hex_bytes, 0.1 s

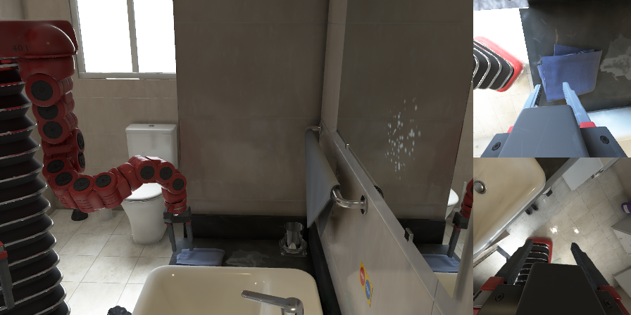R -418 457 534, 0 100 0, -74 0 -67, 80. L -175 714 1142, 9 100 -1, 99 -9 -4, 44. Camera 1626, 0 33 94, 100 0 0

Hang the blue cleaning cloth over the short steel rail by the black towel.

8008008008008008000007EC7C084A80080080072A
